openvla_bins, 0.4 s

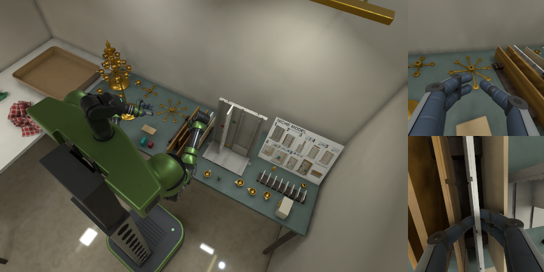R -50 0 1683, 11 57 82, 88 33 -35, 4, tips 0 -9 144, 12 12 147, -12 11 147. L -338 -174 1665, 59 -18 79, 69 61 -38, 13, tips 0 15 146, 12 -14 146, -12 -14 146. Base. Camera 2276, 6 -56 -83

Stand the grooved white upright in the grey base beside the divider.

129 116 108 136 117 136 0 128 132 125 128 124 126 128 124 126 128 128 128 128 128 128 26 128 128 128 128 128 128 128 128 128 128 128 128
